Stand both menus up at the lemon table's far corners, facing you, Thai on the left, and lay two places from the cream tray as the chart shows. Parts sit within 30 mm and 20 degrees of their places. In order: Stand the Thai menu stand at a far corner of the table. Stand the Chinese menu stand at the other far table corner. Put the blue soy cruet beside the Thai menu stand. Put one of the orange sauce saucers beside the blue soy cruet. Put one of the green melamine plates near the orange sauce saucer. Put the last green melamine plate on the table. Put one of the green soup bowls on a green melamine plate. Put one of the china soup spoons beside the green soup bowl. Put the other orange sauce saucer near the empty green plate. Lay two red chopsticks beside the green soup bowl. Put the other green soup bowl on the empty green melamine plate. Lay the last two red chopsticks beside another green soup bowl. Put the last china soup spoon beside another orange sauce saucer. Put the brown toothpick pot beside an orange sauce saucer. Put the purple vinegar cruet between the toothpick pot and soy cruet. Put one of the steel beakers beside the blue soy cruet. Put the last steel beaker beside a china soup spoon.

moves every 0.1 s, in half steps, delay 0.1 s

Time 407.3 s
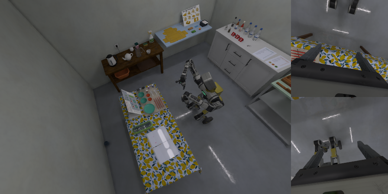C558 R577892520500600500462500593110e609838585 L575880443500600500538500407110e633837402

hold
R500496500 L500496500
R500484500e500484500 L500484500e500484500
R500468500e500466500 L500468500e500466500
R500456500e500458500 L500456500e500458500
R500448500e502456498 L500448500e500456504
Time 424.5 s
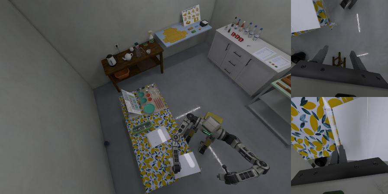C558 R519911250484599496596516524002e531859325 L626863235500600500599500487070e693824256

R566462530500532498500
R551460555500536498500
R540462567502536498500
R536466566502534498500
R533470558502530498500e474474531
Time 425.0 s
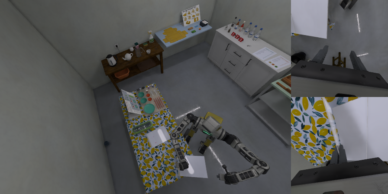C558 R536900262481598501598519489002e525855330 L626863236500600500599500487070e694824256

R527472550502526498500e483466523
R522478539502522498500e487472521
R516484531502516498500e491478515
R509490517500508496500e493486512
hold
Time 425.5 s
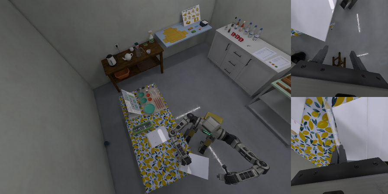C558 R541895272481598506594520472002e523848334 L626863236500600500599500487070e694824256

hold
R500500500500500498500
B500500499
B501500490
B504500473
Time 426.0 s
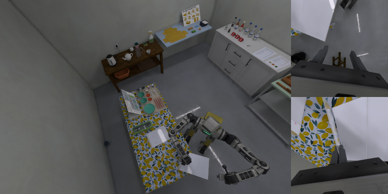C558 R541895272481598506594520471002e522847335 L626863236500600500599500487070e693824256

R498498502498502496500 L496500500 B507500455
B509499445
B509499443
B508500449
B506500462
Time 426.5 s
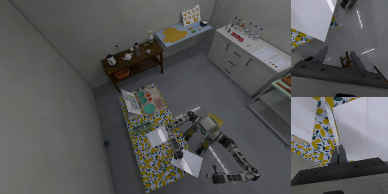C558 R523895288484598509587519454002e517847351 L600863236500600500595500469070e673824245

L502500500 B503500480
B501500492
R504498498 L504500500 B500500490
R502498498 B499500478
B499500466
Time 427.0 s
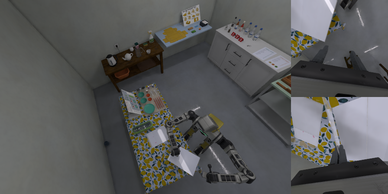C558 R518895295484598510583519448002e516847359 L590863237500600500593500462070e661824240

L498498502 B500500456
R500498502 B501500447
B500500439
L498500502 B500500432
B500500428
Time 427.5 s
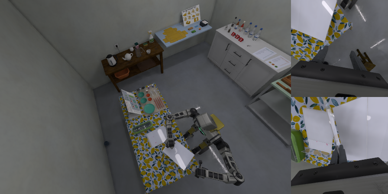C558 R508895318487598513571519432002e518847380 L567863247500600500583500445070e640824236

R500498500 B500500425
B500500424
B500500424
B500500426
B500500430
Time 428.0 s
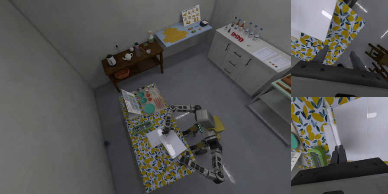C558 R502895358491598517546519413002e533847416 L536863272500600500561500421070e598824239

B500500436
B500500443
B500500451
L502500498 B500500461
R500498496 B500500471
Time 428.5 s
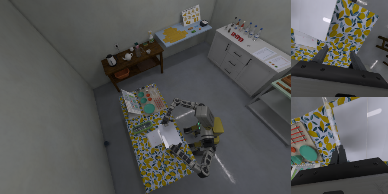C558 R505895383495598518528519406002e545847432 L521863292500600500545500411070e578824247

B500500482
B500500492
R500498498 L502500498 B499500491
B498500479
R502498502498500500500 L500498502 B497500463
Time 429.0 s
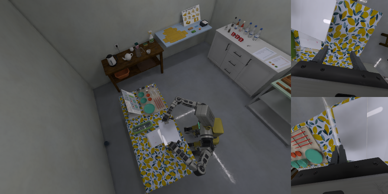C558 R507895390496598519522519404002e551847437 L518863298500600500539500408070e570824250

B497500450
B496500440
B495500433
L500500502 B494501431
B494501433
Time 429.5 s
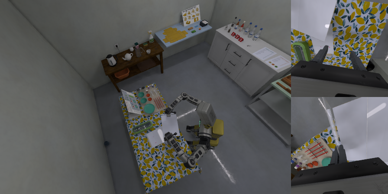C558 R519895416500598519501519402002e570847451 L510862323500600500518500402070e553824264

B495500438
B496500446
B497500458
L500500496 B498500472
B499500487
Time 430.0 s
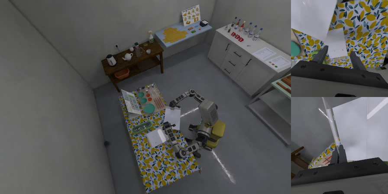C558 R536895436504598519481519404002e595847461 L508862348500600500498500400070e536824282

R498498498 L500500496
hold
hold
hold
R500502500488498501500 L511492513508500500500
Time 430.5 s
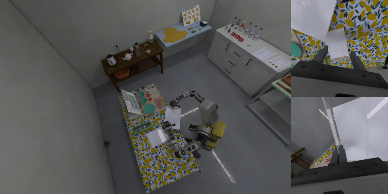C558 R537895437504598519480519404002e598847461 L508862349500600500497500400070e535824284

R502504502478496505500 L525486526516500499500
R502506502470496506500 L534480534522500499500
R502508502466494506500 L540476540528500500500
R502510502461492508500 L545474545532500498500
R502510502459492508500 L547470549532500498500
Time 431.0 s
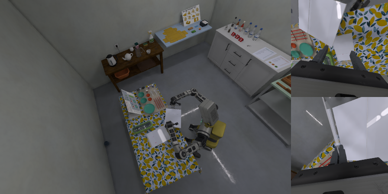C558 R537897438500600495484495401002e603852467 L516858357500598519496519402070e536825281

R504508502462494506500 L547468549532500498500e509500485
R504508502462494504500 L547470547532500498500e511498485
R504506502462492504500 L544474543530500498500
R504506504462494504500 L540474540528500500500
R504506502466494504500 L536476536526500500500
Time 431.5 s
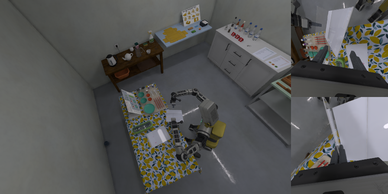C558 R538900438497591460493459409002e610861472 L529850370501588547497547412070e538826277

R504504502472494502500 L532478532524500497500
R502502500476496501500 L528482528520500497500
R502500500480498501500 L523484523516502499500
L513490513
R500498500496500500500 L504498502502500500500
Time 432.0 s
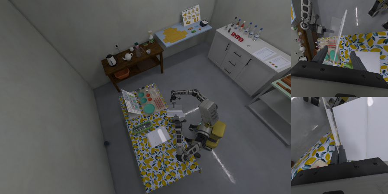C558 R539901439497580440497440420002e612867473 L537844378502578563497563422070e538827276

R500498500 L500500500
hold
L502504504
L501522522
L501542542e490488525
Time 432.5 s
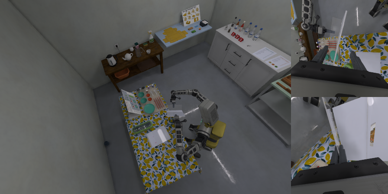C558 R539901439497580440497440420002e612867473 L537845379502577563497563423070e538827276

L501552550498500500500
R500498500496498500500 L501550546
L500544536
L500532526
L501516514
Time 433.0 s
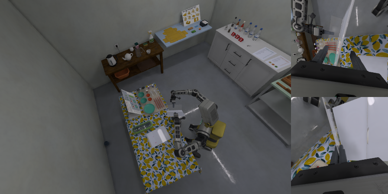C558 R539901439498580440497440420002e612867473 L537858391502578562497562422070e534825284

L502506504
hold
hold
L500498498500500500460
L500498496500500500460
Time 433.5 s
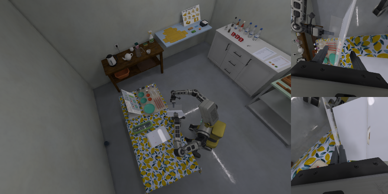C558 R539901439498580440497440420002e612867473 L537860392502578563497563422070e534825286

L500500498500500500460
L500500500500500502470
hold
L500500498500500500500
L500500498500500500497
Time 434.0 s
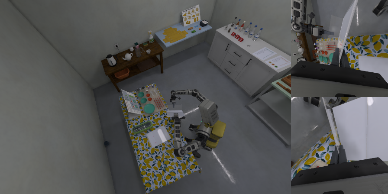C558 R539901439498580440498440420002e612867473 L537859392502578563497563422005e534825286

hold
hold
L500500500500500500508
R500500500500500500500
hold
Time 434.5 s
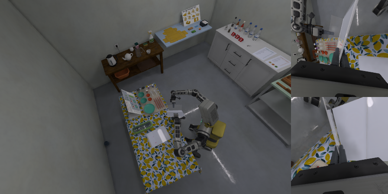C558 R539901439498580440497440420002e612867473 L537859392502578562497562422005e534825286

hold
hold
R500500500500500500540
R500498500500500500540
R500500500500500500537
hold
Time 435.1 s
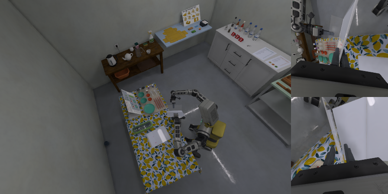C558 R539901439498580440497440420050e611867473 L537860392502579562497562421005e534825286

hold
R501482512
R502456532498500500500
R515438551502502502500
R534436564510502501500
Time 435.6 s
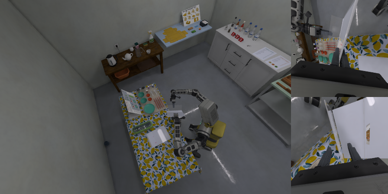C558 R539897442498580440497440420050e611865473 L537860392502579562497562421005e534825286

R562452564520500501500
R589482555530500502500
R603502548536502502500
R607506547536502502500
R600506542534500502500
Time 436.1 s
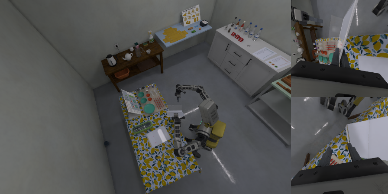C558 R558887458496591459497459409050e630858481 L537860392502578562497562422005e534825286

R588506537530500502500
R574504531526500502500
R563502526520500501500
R541502516512500499500
R516502507506500498500
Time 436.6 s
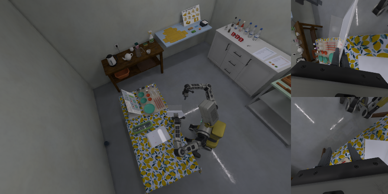C558 R582889468493599486497486401050e655857484 L537860392502578562497562422005e534825286

L500498500
R500500500
hold
L493498486502494500500
L478500463502484500500
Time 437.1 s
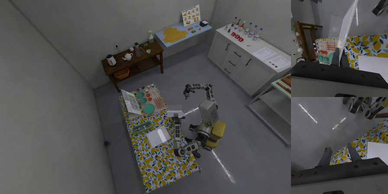C558 R583889469494599487497487401050e655857484 L537860391501579562498562422005e534825285

L466502436502474498500
L455502417504466498500
L448502405504460500500
L446504401502458500500e541548422
L446504399502458500500
